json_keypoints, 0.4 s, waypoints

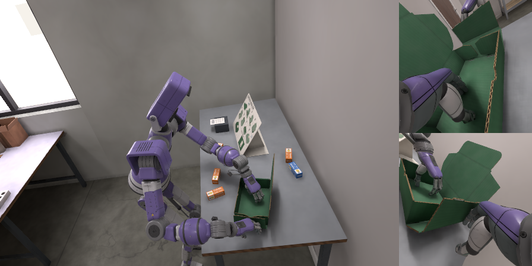R 504 -302 64, 25 15 -96, 81 51 29, 49, tips 15 15 125, 22 78 126, 4 79 125, -12 79 122. L 515 -46 18, 6 4 -100, -61 79 -1, 50, tips 15 -15 125, 21 -80 126, 4 -79 125, -13 -79 121. Base. Camera 591 -1043 1226, -24 78 -58, 97 18 -17
{"right": {"points": [474.5, -319.8, 179.3, 476.1, -319.4, 54.5, 531.9, -284.5, 74.2], "thumb": [14.7, 14.6, 124.7], "index": [21.5, 78.0, 126.1], "middle": [3.9, 78.7, 125.2], "ring": [-12.3, 79.4, 121.8]}, "left": {"points": [507.5, -50.4, 137.8, 493.8, -18.6, 17.8, 536.5, -73.6, 18.6], "thumb": [14.7, -14.7, 124.7], "index": [21.1, -79.9, 126.0], "middle": [4.2, -78.7, 125.0], "ring": [-12.8, -78.9, 121.3]}, "base": [0.0, 0.0, 0.000]}

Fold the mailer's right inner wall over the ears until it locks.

{"right": {"points": [459.7, -306.5, 180.7, 489.5, -308.0, 59.4, 532.8, -262.8, 89.3], "thumb": [14.7, 14.1, 124.7], "index": [21.5, 79.0, 125.1], "middle": [3.9, 78.0, 125.2], "ring": [-12.6, 79.6, 121.8]}, "left": {"points": [506.0, -50.3, 125.4, 491.3, -16.6, 5.8, 534.9, -72.7, 5.8], "thumb": [16.5, -15.7, 124.5], "index": [21.2, -86.8, 125.0], "ring": [-12.7, -79.3, 121.1]}, "base": [0.0, -0.3, 0.000]}
